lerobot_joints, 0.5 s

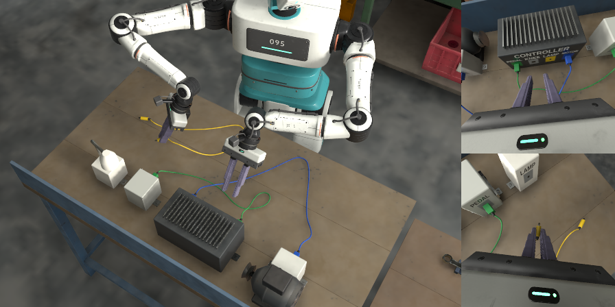R joints 94 62 -113 131 -120 92 -46, 382 -340 69, 20 -38 -90, -88 -47 0, 11. L joints 80 14 -91 98 47 -76 73, 541 -39 102, 55 -16 -82, -28 -96 0, 30. Torso joints 379. Base. Camera 1412 267 1607, -55 -19 -82, -30 95 -2
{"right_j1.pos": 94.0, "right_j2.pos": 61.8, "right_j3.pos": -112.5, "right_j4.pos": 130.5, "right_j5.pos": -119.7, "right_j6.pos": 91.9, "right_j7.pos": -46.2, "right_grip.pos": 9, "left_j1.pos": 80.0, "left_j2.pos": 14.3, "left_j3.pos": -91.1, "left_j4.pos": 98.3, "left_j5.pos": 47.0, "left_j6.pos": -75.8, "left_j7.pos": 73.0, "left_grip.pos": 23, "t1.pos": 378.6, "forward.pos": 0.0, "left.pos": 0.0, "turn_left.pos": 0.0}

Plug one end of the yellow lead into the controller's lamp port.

{"right_j1.pos": 94.1, "right_j2.pos": 42.0, "right_j3.pos": -108.7, "right_j4.pos": 120.7, "right_j5.pos": -116.6, "right_j6.pos": 89.0, "right_j7.pos": -54.4, "right_grip.pos": 0, "left_j1.pos": 81.7, "left_j2.pos": 34.8, "left_j3.pos": -90.0, "left_j4.pos": 111.4, "left_j5.pos": 50.7, "left_j6.pos": -72.6, "left_j7.pos": 66.5, "left_grip.pos": 23, "t1.pos": 378.3, "forward.pos": -0.1, "left.pos": 0.0, "turn_left.pos": 0.0}
